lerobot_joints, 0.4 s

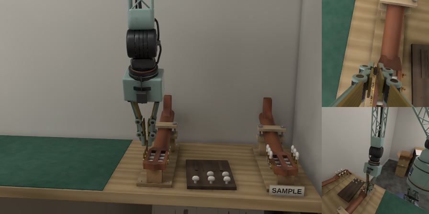R joints -43 47 131 -52 -18 5, 447 499 119, 0 33 -94, 100 0 0, 8. Torso joints 332. Camera 632 -880 513, -10 97 -20, 99 10 1
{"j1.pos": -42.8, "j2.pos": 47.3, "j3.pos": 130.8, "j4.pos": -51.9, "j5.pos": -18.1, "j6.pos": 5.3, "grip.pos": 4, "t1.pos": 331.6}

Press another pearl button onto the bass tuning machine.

{"j1.pos": -42.7, "j2.pos": 47.1, "j3.pos": 131.2, "j4.pos": -50.6, "j5.pos": -18.7, "j6.pos": 3.8, "grip.pos": 14, "t1.pos": 331.8}
